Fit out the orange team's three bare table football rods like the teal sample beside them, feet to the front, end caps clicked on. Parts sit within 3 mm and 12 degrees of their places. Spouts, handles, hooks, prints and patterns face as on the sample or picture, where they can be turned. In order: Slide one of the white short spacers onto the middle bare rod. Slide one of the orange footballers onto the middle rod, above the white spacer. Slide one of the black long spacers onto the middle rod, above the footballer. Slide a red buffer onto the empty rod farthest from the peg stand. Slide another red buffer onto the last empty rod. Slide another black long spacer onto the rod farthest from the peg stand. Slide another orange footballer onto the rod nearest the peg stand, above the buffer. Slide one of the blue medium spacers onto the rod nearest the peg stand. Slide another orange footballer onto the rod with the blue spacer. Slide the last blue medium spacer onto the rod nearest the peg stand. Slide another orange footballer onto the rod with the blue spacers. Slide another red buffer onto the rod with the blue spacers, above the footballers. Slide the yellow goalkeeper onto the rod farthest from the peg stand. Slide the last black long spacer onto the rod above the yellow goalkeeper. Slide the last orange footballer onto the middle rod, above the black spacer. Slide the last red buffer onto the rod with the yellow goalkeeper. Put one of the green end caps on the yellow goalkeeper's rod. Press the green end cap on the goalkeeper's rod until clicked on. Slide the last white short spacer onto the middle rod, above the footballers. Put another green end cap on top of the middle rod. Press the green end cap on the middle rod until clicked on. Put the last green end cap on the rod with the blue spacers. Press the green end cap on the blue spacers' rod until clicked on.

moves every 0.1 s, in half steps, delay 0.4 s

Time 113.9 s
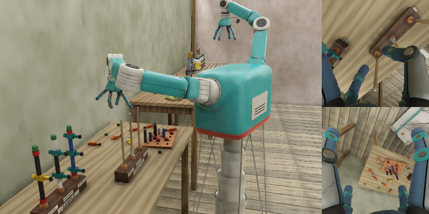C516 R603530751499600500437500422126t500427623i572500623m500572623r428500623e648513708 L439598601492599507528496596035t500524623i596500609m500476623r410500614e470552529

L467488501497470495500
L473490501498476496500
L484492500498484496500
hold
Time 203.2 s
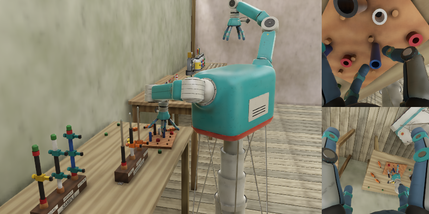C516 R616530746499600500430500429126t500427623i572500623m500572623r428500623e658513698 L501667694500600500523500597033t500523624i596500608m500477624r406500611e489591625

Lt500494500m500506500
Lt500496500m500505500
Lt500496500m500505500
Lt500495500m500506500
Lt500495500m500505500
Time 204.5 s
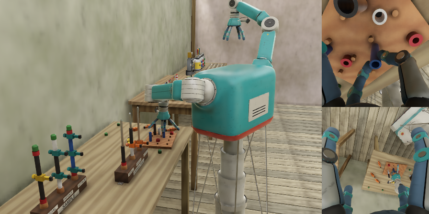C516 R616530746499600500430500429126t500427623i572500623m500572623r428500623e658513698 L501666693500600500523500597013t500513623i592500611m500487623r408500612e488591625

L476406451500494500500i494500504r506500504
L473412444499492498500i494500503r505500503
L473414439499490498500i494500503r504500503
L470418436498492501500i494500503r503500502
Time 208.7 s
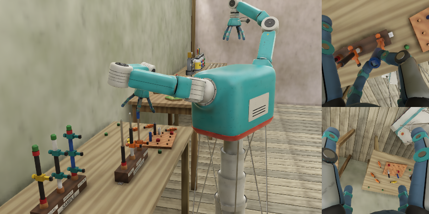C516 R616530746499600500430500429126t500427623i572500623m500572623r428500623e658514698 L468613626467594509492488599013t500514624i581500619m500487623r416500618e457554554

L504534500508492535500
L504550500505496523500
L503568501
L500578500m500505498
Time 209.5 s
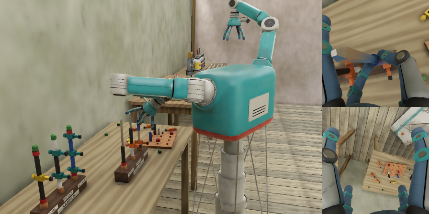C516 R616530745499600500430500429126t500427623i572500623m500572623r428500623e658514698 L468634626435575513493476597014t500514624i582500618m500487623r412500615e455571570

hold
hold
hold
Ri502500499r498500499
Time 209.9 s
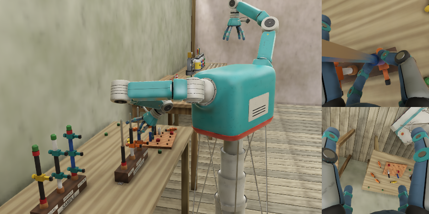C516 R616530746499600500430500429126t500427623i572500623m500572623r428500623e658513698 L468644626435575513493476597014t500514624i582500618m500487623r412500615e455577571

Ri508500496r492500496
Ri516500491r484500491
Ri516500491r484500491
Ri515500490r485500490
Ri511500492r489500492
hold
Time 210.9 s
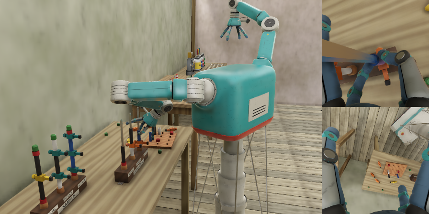C516 R616530746499600500430500429126t500427623i596500609m500572623r404500609e658513698 L468644626435575513493476597014t500514624i582500618m500487623r412500615e455577571

R529540500500528500500t500511500m500489500 L502498499t500501500m500498500
R533546500500534500500t500508499m500490499 L502490499t500502500m500497500
R535552499500538500500t500506500m500490500 L500470500t500503500m500496500
R535552499500538500500t500505500m500489500 L500446500t500507500i504500498m500493500r498500498
R535552499501538502500t500506500m500488500 L502422499501500497500i509500495r495500496
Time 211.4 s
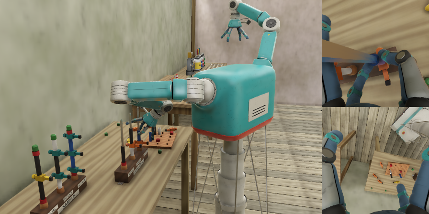C516 R619534746500600500423500436112t500437624i597500608m500563624r403500608e663516698 L468644626435575513493476597016t500515624i582500618m500486623r412500615e455577571

R532552498500538500500t500507500m500489500 L499404498498502494500t500503499i510500493r494500495
R532552498500538500500t500508500m500489500e537526491 L499400498496504486500i508500494r493500495
R533552500500538500500t500508500m500488500e533512477 L497406499494504475500i506500495r494500495
R535550499500538500500t500508500m500488500 L496420498492504469500r497500497
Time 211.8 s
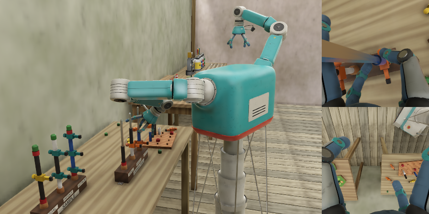C516 R626546746499600500409499459092t500445623i597500608m500551623r403500608e675524700 L468636626435575513493476597026t500521624i585500617m500481623r412500615e455570569

R535552499500538500500t500507500m500487500 L496434498491506468500r498500498
R535552499500538500500t500511500m500489500 L493446493490506466500
R535550499500538500500t500512500m500494500e517500470 L486450485490504466500i501500499
R535552499499538498500t500512500m500496500e521512481 L481450474492504465500r499500499
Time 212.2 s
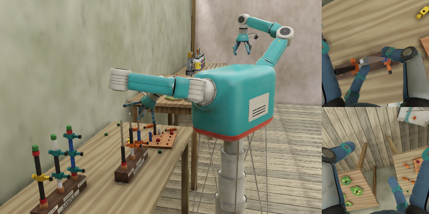C516 R633558746499600501401499487069t500455623i597500608m500537624r403500608e682528696 L468616626446583512492480598030t500522623i594500610m500478623r406500610e456556559

R533552500500538500500t500503499m500494498e523520488 L476452463493504467500
R533552500502536499500t500510496i498500502m500482493r502500502e519516485 L469452451491502468500
R535552499502538499500t500503499i499500500m500497499r501500500e518514484 L463454443491502468500
R533550500500538500500t500511497i498500501m500489495r502500501e514506484 L465458446492502472500
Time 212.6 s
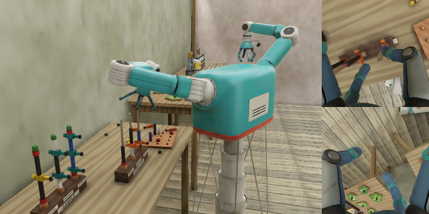C516 R640569746499600501401499515045t500468623i597500608m500526624r403500608e686528690 L467605623469595508492489599030t500522623i596500609m500478623r404500609e459551549

R533552500500538500500t500499502i501500499m500509503r499500499 L472468454493500478500
R533552500500538500500t500499502i502500498r498500498 L484482475497500488500
R535552499500538500500i502500498r498500498 L493494490
R533550500500536500500i503500497r497500497
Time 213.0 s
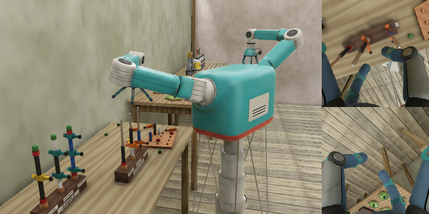C516 R648581746499600501409499542027t500475621i595500610m500516620r405500610e690531687 L460596613493600503492496600030t500522623i596500609m500478623r404500608e463549538

R533552500500536500500 L502498499498500501500
R533554500500538500500i503500497r497500497
R535552499500538500500
R535552499500538500500
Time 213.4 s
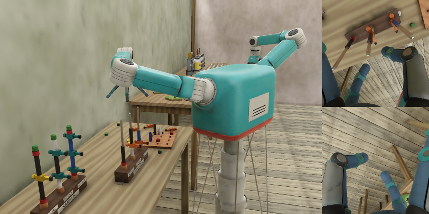C516 R655593746499600501425499566034t500476623i592500612m500523623r408500612e690529683 L457593608501600501493499600030t500522623i596500609m500478623r404500608e464549536

R535552499500538500500i506500495r494500495
R533552500500538500500
R532550501500536500500i503500497r497500497
R533552500500538500500i502500498r498500498
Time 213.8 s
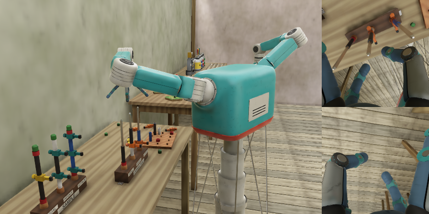C516 R662605746500600501446499584035t500476623i592500612m500524623r408500612e690529683 L457593608500600500493500600030t500522623i596500609m500478623r404500608e464549536

R533552500500538500500
R533552500502536499500i502500498r498500498
R533552500502538499500i503500497r497500497
R533552500500538500500
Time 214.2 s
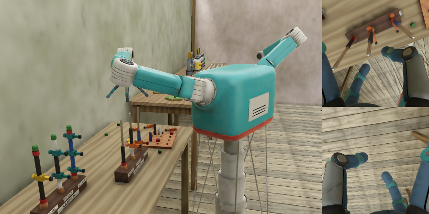C516 R669616747500600501471499596035t500476623i595500610m500524623r405500610e689529686 L457593608500600500493500600030t500522623i596500609m500478623r404500608e464549536

R533552500500538500500
R533552500500538500500
R533552500500536500500
R533552500500536500500
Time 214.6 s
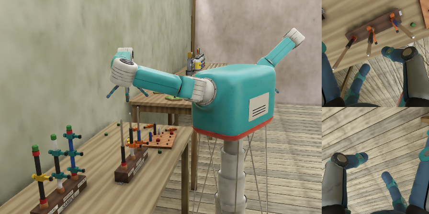C516 R676628747500600502500498600035t500476623i594500610m500524623r406500610e688531691 L457593608500600500493500600030t500522623i596500609m500478623r404500608e464549536

R533552500500538500500
R533552500500538500500
R533552500500538500500
R533552500502538499500
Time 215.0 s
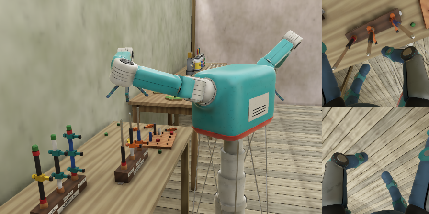C516 R683640747500600501527499596035t500476623i594500610m500524623r406500610e688535697 L457593608500600500493500600030t500522623i596500609m500478623r404500608e464549536

R533550500502536499500
R528542499500530500500
R522532500500524500500
R512516500500514500500
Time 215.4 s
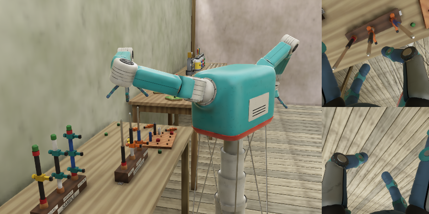C516 R691652747500600501553499585035t500476623i594500610m500524623r406500610e688541704 L457593608500600500493500600030t500522623i596500609m500478623r404500608e464549536

R504504500 L500498500
hold
hold
hold
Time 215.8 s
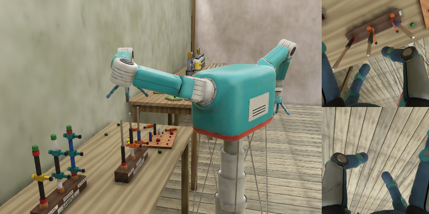C516 R696660747501600501569499572035t500476623i594500610m500524623r406500610e687546708 L458593608500600500493500600030t500522623i596500609m500478623r404500608e464549536

hold
R501496497 L502498499
hold
R500496500
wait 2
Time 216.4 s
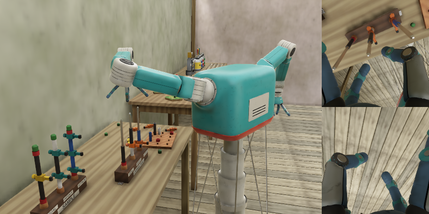C516 R696660747501600501570499571035t500476623i594500610m500524623r406500610e687546708 L457593608500600500493500600030t500522623i596500609m500478623r404500608e463549536

hold
B497500503
B490500512
B479499527
R502498496 B468499542
L505494492 B458500554
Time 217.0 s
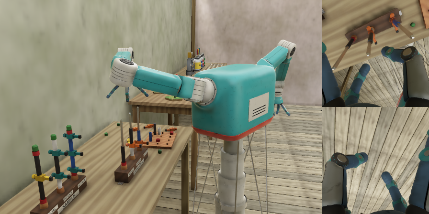C516 R696660747501600501570499571035t500476623i594500610m500524623r406500610e687546708 L458593608500600500493500600030t500522623i596500609m500478623r404500608e464549536

R502498499 L504496495 B451500565
R496498502 B444500578
L503498496 B442500585
R500498500 B440500592
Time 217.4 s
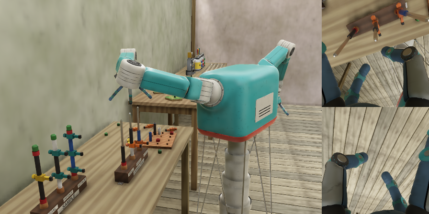C516 R693660748501600501564499577035t500476623i594500610m500524623r406500610e688546709 L466593592500600500485500599030t500522623i596500609m500478623r404500608e481549517

L499498498 B441500598
B445500594
B450501588
B457501578
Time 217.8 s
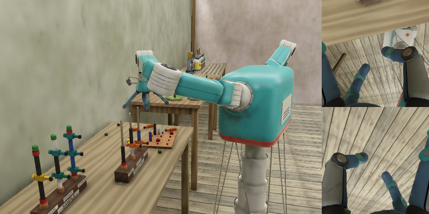C516 R687660750501600501551499586035t500476623i594500610m500524623r406500610e687546710 L490593557500600501469500595030t500522623i596500609m500478623r404500608e519549484

L499498504 B467502565
R500498500 B477502551
B489502535
R502500502 B500502525
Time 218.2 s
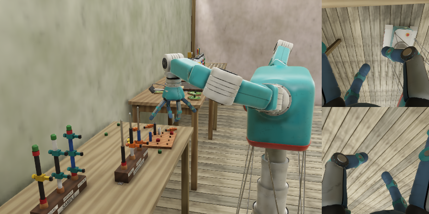C516 R674660751500600501533499594035t500476623i594500610m500524623r406500610e683546712 L518593524500600501451499587030t500522623i596500609m500478623r404500608e557549459

R500500502 L496498504 B511502525
B520502531
B529502538
B537503547
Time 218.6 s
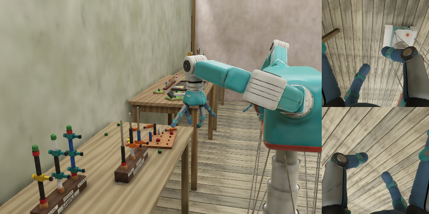C516 R663660751500600501523499597035t500476623i594500610m500524623r406500610e674546714 L531593509500600501442499582030t500522623i596500609m500478623r404500608e574549450

L498500498 B542503554
R496498500 B546503562
B548504566
B549505567
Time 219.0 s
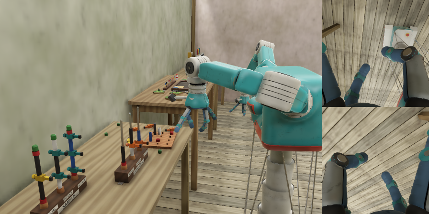C516 R632660754500600501511499599035t500476623i594500610m500524623r406500610e643546718 L530592498500600501433499574030t500522623i596500609m500478623r404500608e579549443

B547506563
B544507555
B538508542
B531509527
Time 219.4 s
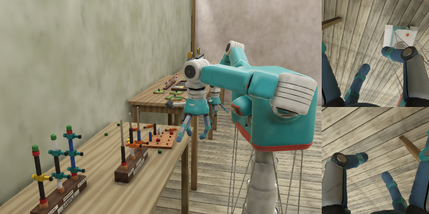C516 R575660751500600501490499600035t500476623i594500610m500524623r406500610e592546718 L528593479500600500419500558030t500522623i596500609m500478623r404500608e589549436

R506496501 L504496502 B525511513
R506498501 L499496502 B516512499
L501496503
R507498504
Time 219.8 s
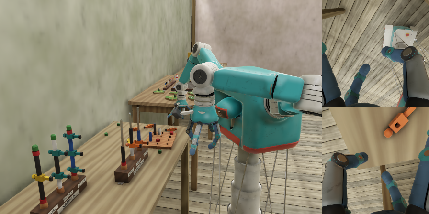C516 R522660737500600501470499595035t500476623i594500610m500524623r406500610e549546710 L532593461500600501409500540030t500522623i596500609m500478623r404500608e600549432

hold
hold
hold
hold
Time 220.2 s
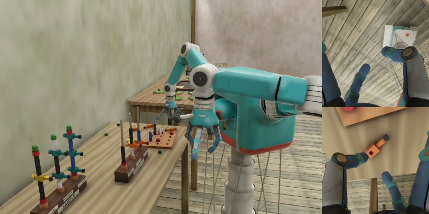C516 R515660735500600501469499595035t500476623i594500610m500524623r406500610e546546709 L529593459500600501408500539030t500522623i596500609m500478623r404500608e596549431

hold
hold
hold
R498510496 B500500500
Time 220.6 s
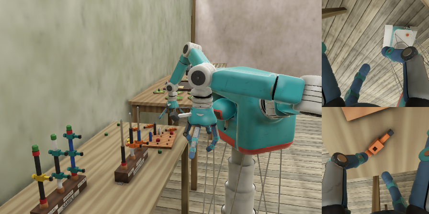C516 R515660735500600501469499595035t500476623i594500610m500524623r406500610e546546709 L529593459500600500408500539030t500522623i596500609m500478623r404500608e596549431

R497524494
R498542496
R498556499502498501500
R500564500
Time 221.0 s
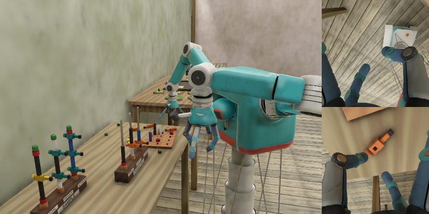C516 R515660735500600501469499595035t500476623i594500610m500524623r406500610e546547709 L529593459500600500408500539030t500522623i596500609m500478623r404500608e596549431

R500562500
R500546500
R502528501
R502512501
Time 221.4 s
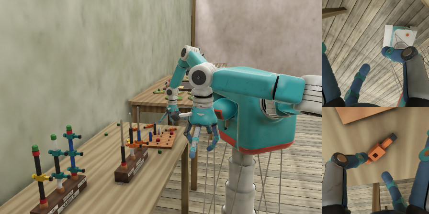C516 R515671734499600502468498595035t500476623i594500610m500524623r406500610e540555710 L529593459500600500408500539030t500522623i596500609m500478623r404500608e596549431

R500504500 L503498499
hold
hold
Rt500504500i502500498m500496500r498500498
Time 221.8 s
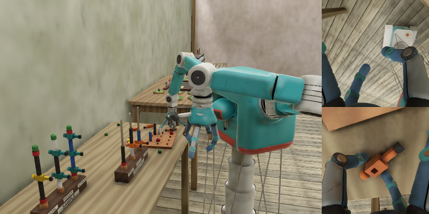C516 R515680734499600502468498595035t500476623i594500610m500524623r406500610e536561710 L529593459500600500408500539030t500522623i596500609m500478623r404500608e596549431

Rt500505500
Rt500505500m500495500
Rt500505500m500495500
Rt500505500m500495500
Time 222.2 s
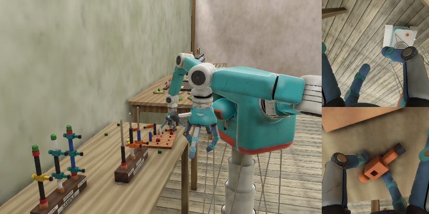C516 R515680734499600502468498595035t500476623i594500610m500524623r406500610e536561710 L529593459500600500408500539030t500522623i596500609m500478623r404500608e596549431

Rt500505500m500495500
Rt500505500m500495500
Rt500501499m500498499
Rt500504497i502500499m500493496r498500499
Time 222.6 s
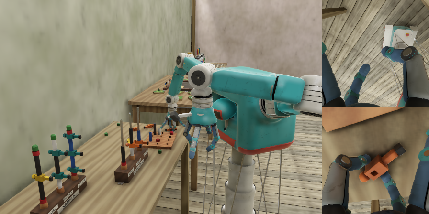C516 R515680734499600502468498595022t500482623i594500611m500518623r406500611e536561710 L529593459500600500408500539030t500522623i596500609m500478623r404500608e596549431

Rt500508496i499500501m500488494r501500501
R500494500t500509495i496500503m500487493r504500503
R500470500i495500504m500488494r505500504
R499444497500498500500t500509496i495500504r505500504
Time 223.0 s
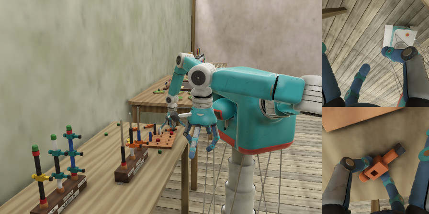C516 R515680734499600502468498595018t500485623i594500611m500516624r406500611e536561710 L529593459500600500408500539030t500522623i596500609m500478623r404500608e596549431

R496418486500492500500i495500504m500487494r505500504
R490406473500482500500i494500504r506500504
R483418461500472500500
R479438451500466500500
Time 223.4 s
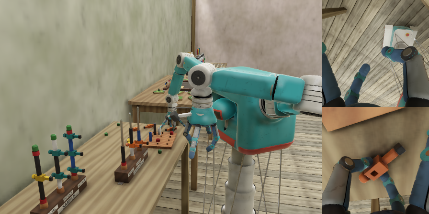C516 R514676734499600502468498595016t500486622i590500613m500515623r410500613e538557710 L529593459500600500408500539030t500522623i596500609m500478623r404500608e596549431

R478454446498464499500i497500502r503500502
R476462445498462499500
R476464445500462500500
R478466446500462500500
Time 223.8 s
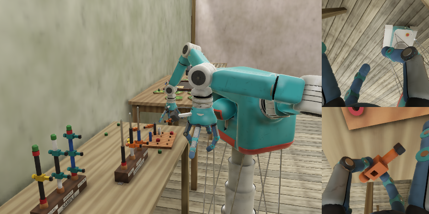C516 R512659727499600502453498588016t500486623i584500618m500515623r416500618e547544708 L529593459500600500408500539030t500522623i596500609m500478623r404500608e596549431

R478466446500464500500 L500498500
R476464445500464500500
R476464445500462500500
R476464445498462499500
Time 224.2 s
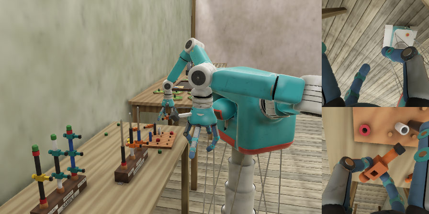C516 R507651715499600502431498572016t500486623i582500619m500515623r418500619e550540706 L529593459500600500408500539030t500522623i596500609m500478623r404500608e596549431

R476466445498464499500
R478466446500464500500
R476464445499462502500
R476464445497462501500
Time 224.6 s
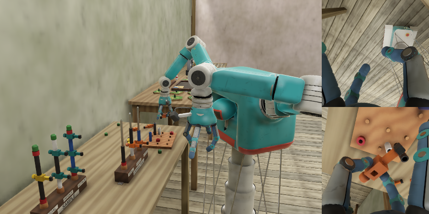C516 R501644703499600502414498550016t500486623i582500620m500515623r418500620e551538705 L529593459500600500408500539030t500522623i596500609m500478623r404500608e596549431

R476464445498464499500
R478466446500464500500
R476464445500462500500
R478464446500462500500
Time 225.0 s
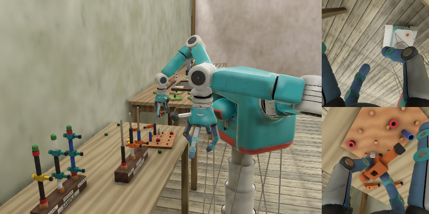C516 R496637691498600501403498525016t500486623i582500620m500515623r418500620e551538705 L529593459500600500408500539030t500522623i596500609m500478623r404500608e596549431

R476466445500464500500
R475466447500464500500
R475464447500462500500
R478464446500462500500
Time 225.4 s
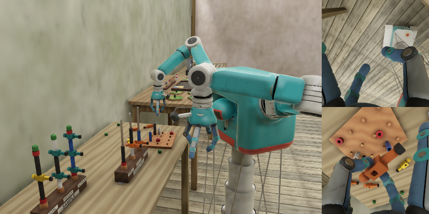C516 R491630679499600500400499497016t500486623i582500620m500515623r418500620e547540706 L529593459500600500408500539030t500522623i596500609m500478623r404500608e596549431

R478464446500464500500
R476464445498464499500
R476466445498464499500
R476466445500462500500
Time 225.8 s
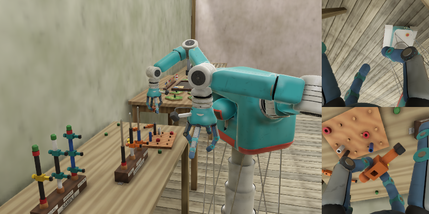C516 R486623668499600500405499470016t500486623i582500620m500515623r418500620e541545707 L529593459500600500408500539030t500522623i596500609m500478623r404500608e596549431

R478464446500462500500
R478464446500462500500
R478464446499464502500e445522475
R476464445499464502500e443518470
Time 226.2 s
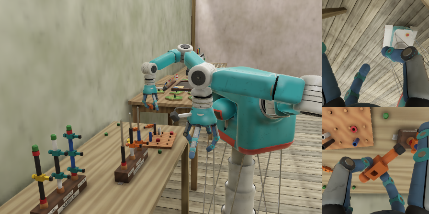C516 R481616656500600500416499445016t500486623i582500620m500515623r418500620e530552706 L529593459500600500408500539030t500522623i596500609m500478623r404500608e596549431

R476464445500462500500e441520466 L502496501
R476466445500462500500e441520462
R478466446500464500500e445516459
R479466449500464500500e450510458
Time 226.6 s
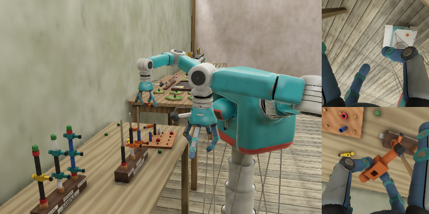C516 R476608644499600499435499424016t500486623i582500620m500515623r418500620e518557701 L529593459500600500408500539030t500522623i596500609m500478623r404500608e596549431

R483470458500470500500
R488478468500478500500
R494486483499488502500
R498492492499494502500
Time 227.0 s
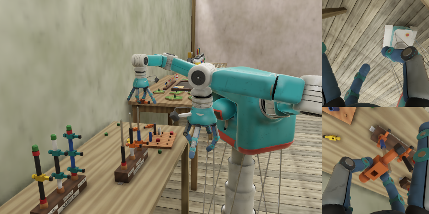C516 R470601632500600499459499409016t500486623i582500620m500515623r418500620e506561692 L529593459500600500408500539030t500522623i596500609m500478623r404500608e596549431

hold
hold
hold
hold
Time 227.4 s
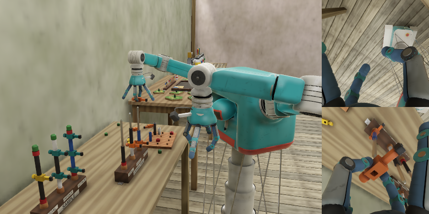C516 R468598626500600499472499404016t500486623i582500620m500515623r418500620e502561688 L529593459500600500408500539030t500522623i596500609m500478623r404500608e596549431

hold
R503498502
hold
hold
